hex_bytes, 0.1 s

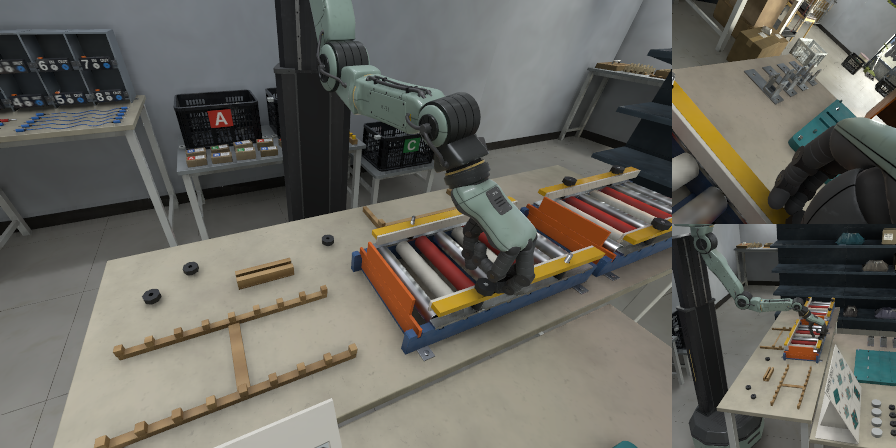R 265 369 374, 1 100 0, 62 -1 -79, 35, tips 22 32 149, 31 82 150, 11 89 151, -13 48 80. Base. Camera 487, 1 59 81, 100 -2 0

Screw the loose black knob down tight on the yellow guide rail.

73F8057F6800800800B698008008008008008008127F27F9800800800800800800
